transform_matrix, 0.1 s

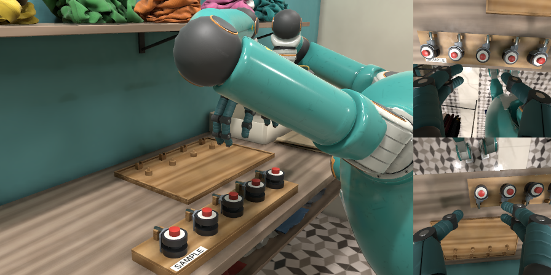R 334 -35 217, 0 4 -100, 17 99 4, 64, tips 0 -41 146, 12 40 147, -12 40 147. L 369 163 217, 1 4 -100, -17 -99 -4, 64, tips 0 41 145, 12 -40 146, -12 -40 146. Base. Camera 33 912 468, 46 -84 -30, -88 -48 1
right matrix: -0.986 0.167 0.004 0.334 0.167 0.985 0.041 -0.035 0.003 0.041 -0.999 0.217; gripper: 0.064; thumb: 0.000 -0.041 0.146; index: 0.012 0.040 0.147; middle: -0.012 0.040 0.147
left matrix: 0.986 -0.166 0.005 0.369 -0.166 -0.985 0.040 0.163 -0.002 -0.041 -0.999 0.217; gripper: 0.064; thumb: 0.000 0.041 0.145; index: 0.012 -0.040 0.146; middle: -0.012 -0.040 0.146
base: 0.000 0.000 0.000

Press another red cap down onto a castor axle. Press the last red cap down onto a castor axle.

done
